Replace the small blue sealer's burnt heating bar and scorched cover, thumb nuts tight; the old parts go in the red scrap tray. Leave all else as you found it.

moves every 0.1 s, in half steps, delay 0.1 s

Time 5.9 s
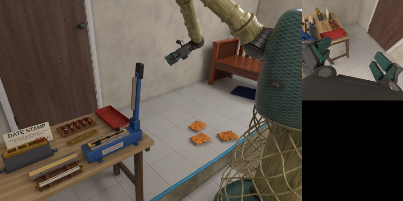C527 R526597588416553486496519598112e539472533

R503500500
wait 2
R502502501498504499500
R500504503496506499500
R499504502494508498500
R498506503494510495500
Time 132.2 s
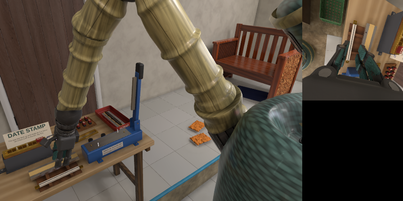C527 R412640403467594504445478581028e492486371

R472510480499494502500
R485504489499496502500
hold
hold
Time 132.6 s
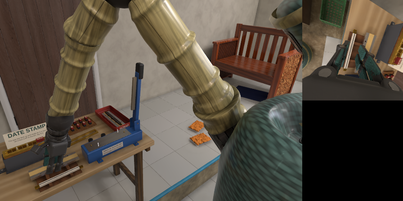C527 R406642399466594502442477578028e488489371

hold
hold
R493510503500500493500
R489520505498500486500
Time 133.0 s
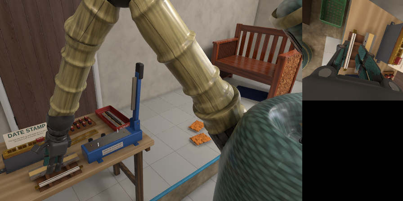C527 R406642399466594502442477578028e488489372

R485528504499502477500
R486528505498502472500
R488526503497500466500
R488530506497500466500
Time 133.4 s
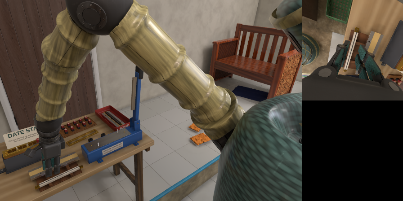C527 R404648400484599501439490579028e479500356

R488542506498502476500
R489552505499502487500
R496544502
R500532500
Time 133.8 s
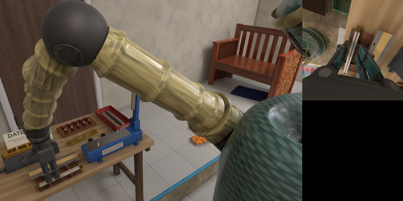C527 R401658402500600500439500579028e469513350

R503514500
hold
hold
hold
hold
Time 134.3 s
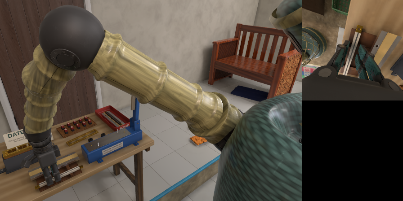C527 R401661402500600500439500579028e466516351

R500500500500500500480
R501500498
hold
hold
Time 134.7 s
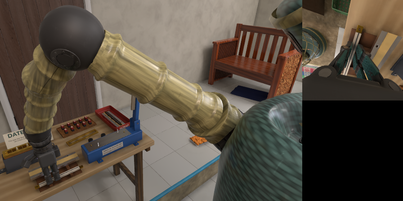C527 R401661401500600500439500579013e466516351

hold
hold
R500500500500498500494
hold
hold
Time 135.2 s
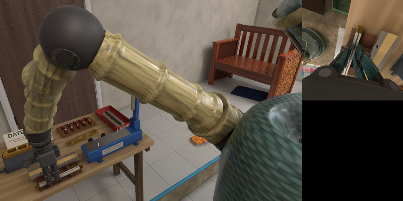C527 R401661401500600500438500579013e466516351

R500480500
R500456500502500501500
R503434502502500511500
R506424505502500521500
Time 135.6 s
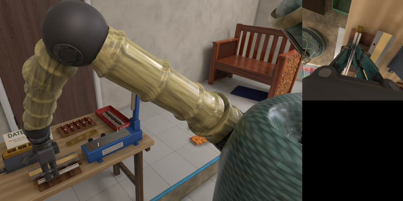C527 R401655402498600500438499579013e469513350

R511428513503500530500
R515438521504500532500
R525444533504500532500
R539446548506500526500
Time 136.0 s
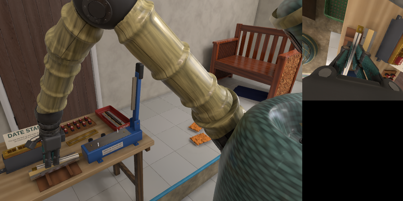C527 R404640405476597503440483578013e482497357

R555460564507500515500
R566476572506502502500
R568490576505502496500
R570496580506502495500
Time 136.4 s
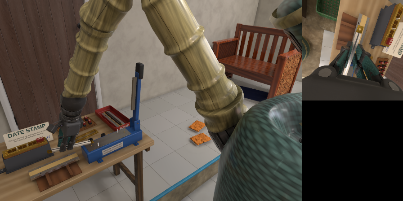C527 R416633419467594507443475578013e495484375

R572500581505500494500
R570500578503500490500
R563504570498502479500
R554506559493502468500
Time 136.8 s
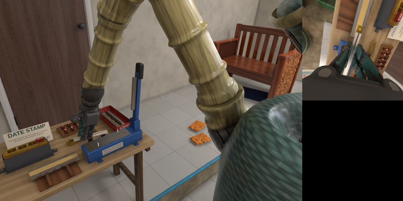C527 R431633437473596509441476578013e500480386

R547512551491500464500
R543520546489500467500
R535536537490502476500
R521548525493500485500
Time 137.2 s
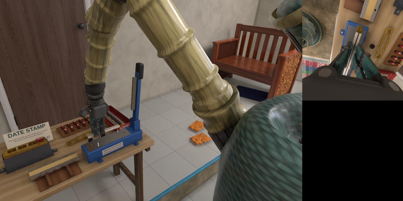C527 R441637448495600501438496579013e489487381

R510544510
R503530502501500498500
R501514498
hold
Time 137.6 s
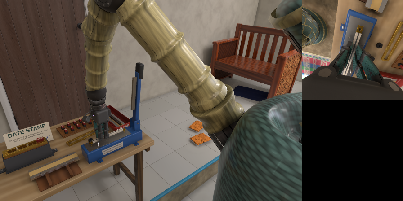C527 R443645450500600500438500579013e482493387

hold
hold
hold
R501502498
R501504498
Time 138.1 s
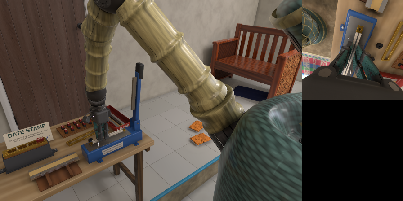C527 R443645450500600500438500579013e481493387

R500508500
R500508500
R501510498
R501510498
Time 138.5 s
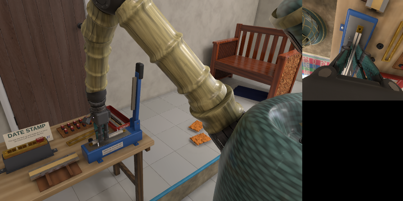C527 R443647450500600500438500579013e481494388

R501512498
R501510498
R501504498
R501498498
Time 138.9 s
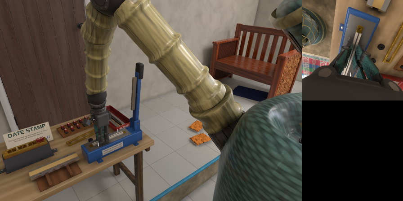C527 R443649450500600500438500579013e480495389

hold
hold
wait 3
R501500498500500500515
hold
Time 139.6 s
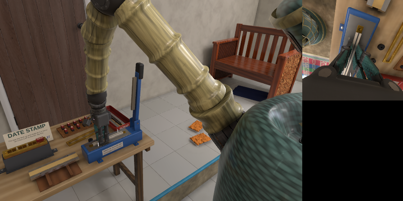C527 R443649450500600500438500579013e480495389

hold
R500498500
hold
hold
R498480499
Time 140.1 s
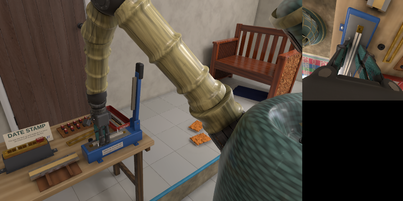C527 R443649450500600500438500579028e480495389

R497458498
R490438493503500507500
R482430487507500515500
R468446479511500523500
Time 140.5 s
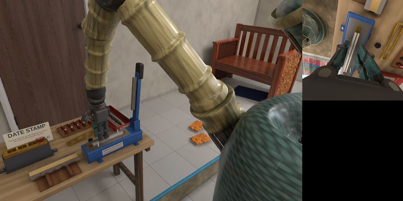C527 R442641449498600500438498579028e484491385

R455470470513500529500
R440486464514500532500
R430494457511500530500
R423502449505500521500
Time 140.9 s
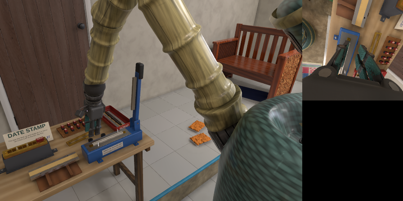C527 R432633444478597509441479578028e495483383

R416510442499498512500
R414518438495498506500
R418522439
R423526439495498504500
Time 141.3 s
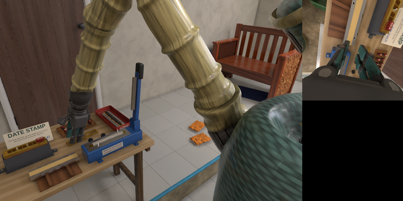C527 R415635432468594510443473577028e492485382

R426528442495498504500
R436524452
R449520461498500503500
R463514469
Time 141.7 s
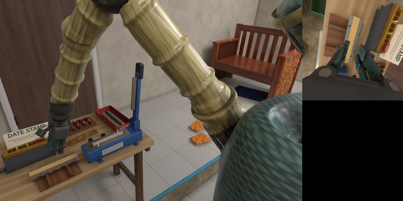C527 R400640420467594507443474578028e482493374

R476510482498500503500
R489506492
hold
hold
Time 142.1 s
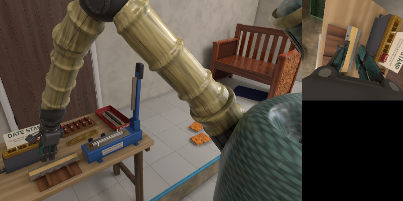C527 R394643415466594506443474578028e479496373

hold
hold
hold
hold
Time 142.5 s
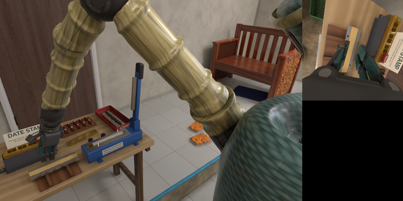C527 R394643415465594506443474578028e479496373

R494508501500500493540
R490520503498500486500
R486528502495500476500
R486528505495500469500
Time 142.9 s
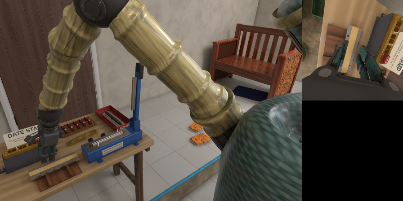C527 R393645415470595505442477578045e476500368

R488526506495500466500
R489530505495502466500
R489542505496502475500
R491552506498500486500
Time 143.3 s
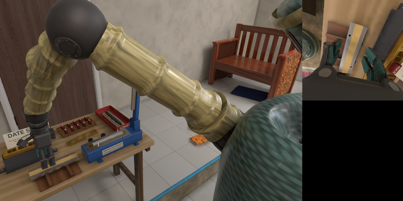C527 R390651416494600501439495579068e465515359

R496546502
R500532500
R501514498
hold
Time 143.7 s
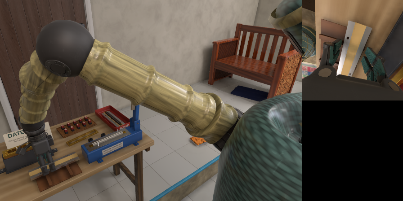C527 R389661417500600500439500579068e458523361

hold
hold
hold
R503500500500500500481
hold
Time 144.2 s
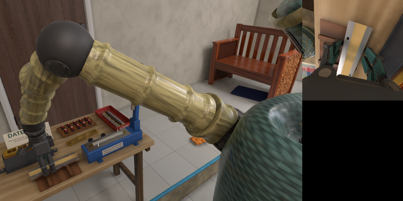C527 R389661417500600500439500579068e458523361

hold
hold
hold
R500498500500500500492
hold
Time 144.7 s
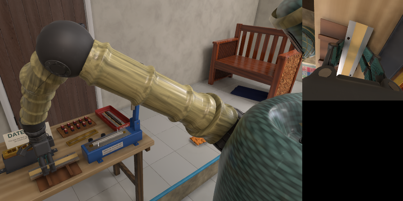C527 R389661417500600500439500579056e458523361

hold
R501478498
R501456498502500501500
R503436502503500510500
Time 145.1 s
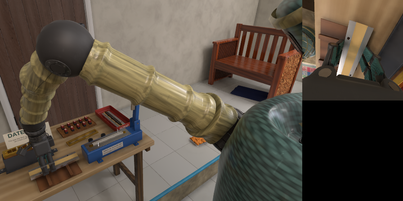C527 R389660417500600500439500579055e459522361

R505428504505500521500
R511428505505500531500
R519436511507500535500
R532442521507500532500
